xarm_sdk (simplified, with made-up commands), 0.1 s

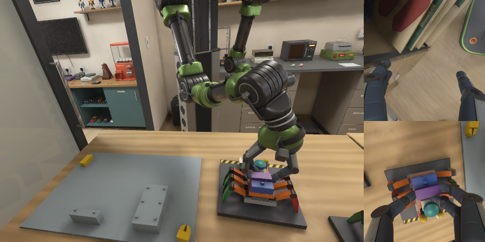R 627 -251 957, -5 -16 -99, -70 -70 15, 33, tips 0 -23 143, 12 37 147, -12 17 143. L 330 220 799, 42 0 -91, -91 0 -42, 126, tips 0 75 145, 12 -74 147, -12 -74 147. Base. Camera 841 -560 1312, -80 35 -48, 44 89 -8
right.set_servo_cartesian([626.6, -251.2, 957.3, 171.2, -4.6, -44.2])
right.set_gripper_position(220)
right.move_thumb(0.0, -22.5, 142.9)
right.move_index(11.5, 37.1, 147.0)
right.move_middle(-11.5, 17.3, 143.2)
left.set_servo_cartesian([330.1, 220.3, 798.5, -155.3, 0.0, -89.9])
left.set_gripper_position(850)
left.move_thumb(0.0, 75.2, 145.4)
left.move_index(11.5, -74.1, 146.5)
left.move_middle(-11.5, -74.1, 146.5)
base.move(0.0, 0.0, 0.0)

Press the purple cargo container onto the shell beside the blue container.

right.set_servo_cartesian([626.5, -246.8, 955.5, 171.2, -4.3, -44.8])
right.set_gripper_position(119)
right.move_thumb(0.0, 7.1, 128.7)
right.move_index(11.5, -0.3, 135.8)
right.move_middle(-11.5, 1.2, 137.2)
left.set_servo_cartesian([330.2, 220.4, 798.4, -155.3, -0.1, -89.9])
base.move(-0.1, -0.2, 0.0)
